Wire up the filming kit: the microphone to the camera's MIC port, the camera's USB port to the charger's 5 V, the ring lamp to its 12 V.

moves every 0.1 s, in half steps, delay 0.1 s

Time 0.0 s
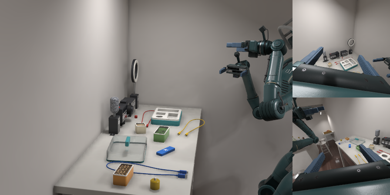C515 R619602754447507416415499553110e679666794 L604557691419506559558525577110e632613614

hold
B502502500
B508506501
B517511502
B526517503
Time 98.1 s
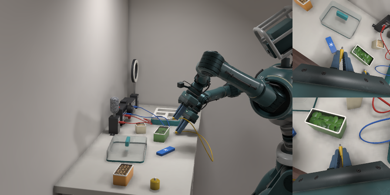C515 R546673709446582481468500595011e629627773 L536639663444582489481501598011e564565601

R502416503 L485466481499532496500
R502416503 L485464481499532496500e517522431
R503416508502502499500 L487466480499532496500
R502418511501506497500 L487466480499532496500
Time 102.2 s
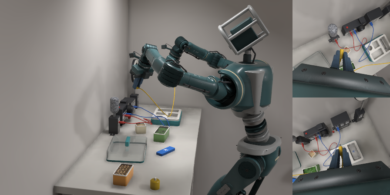C515 R526612775456588516534500594011e608591806 L489612700470588536576500564011e526577609

hold
hold
hold
hold
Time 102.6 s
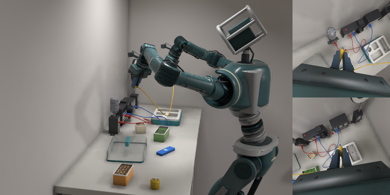C515 R525611778456588517536500593011e607591809 L487612703470588537577500563011e523577612

hold
hold
hold
hold
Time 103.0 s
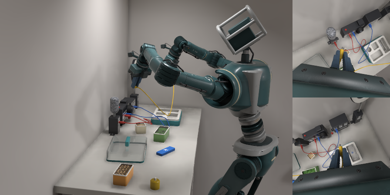C515 R525612778456588517536500593011e607591809 L487612703470588537577500563011e523577612

hold
hold
hold
hold
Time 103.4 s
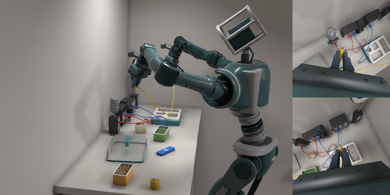C515 R525612778456588517536500593011e607591809 L487612703470588537577500563011e523577612

hold
hold
hold
hold
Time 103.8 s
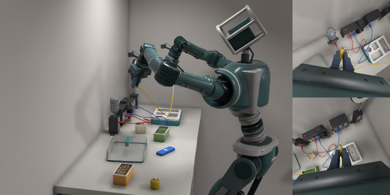C515 R525612778456588517536500593011e607591809 L487612703470588537577500563011e523577612

hold
hold
hold
R499502517507498500500 L506502513502500503500
R498504537516496499500 L513504527506498506500
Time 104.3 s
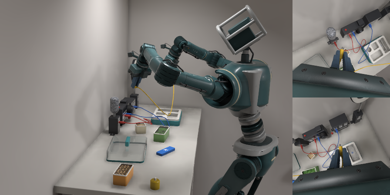C515 R525612778456588517536500593011e607591809 L487612703470588537577500563011e523577612

R497506560525492498500 L523506545510496508500
R495508575529490497500 L528508556512496511500
R493508584534490497500 L531510561513496513500
R494508585534490497500 L531510561515494512500
